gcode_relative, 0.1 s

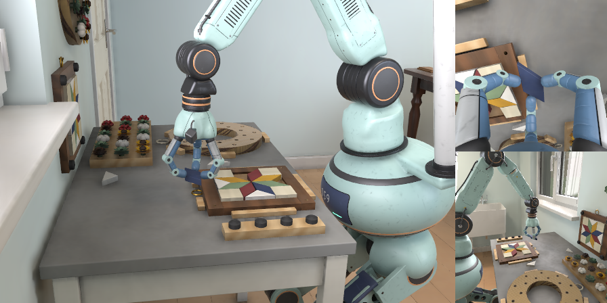R 409 58 69, 4 1 -100, 67 -74 2, 37, tips 0 -27 133, 23 13 133, -23 13 132. Base. Camera 597 993 443, -26 -91 -32, -96 27 1

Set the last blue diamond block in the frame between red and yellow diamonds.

G91 G1 X-19.8 Y-11.3 Z0.0 A0.0 B0.0 C0.4 S22.2
